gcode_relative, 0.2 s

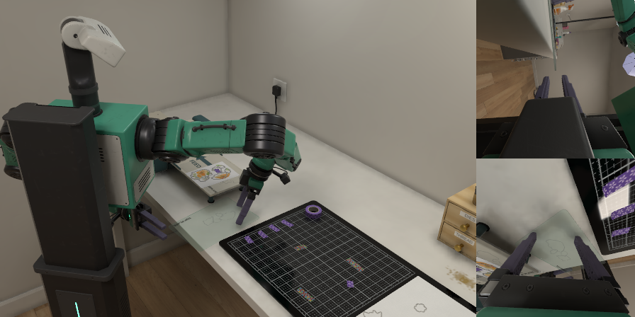R 228 -336 17, -5 36 -93, -99 -15 0, 79. L 119 -128 0, -55 -84 0, 0 0 100, 25. Camera -912 -535 841, 86 15 -49, 17 -98 0

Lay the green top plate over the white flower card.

T1 G91 G1 X-8.4 Y9.2 Z0.4 A1.2 B0.2 C1.5 S80.0
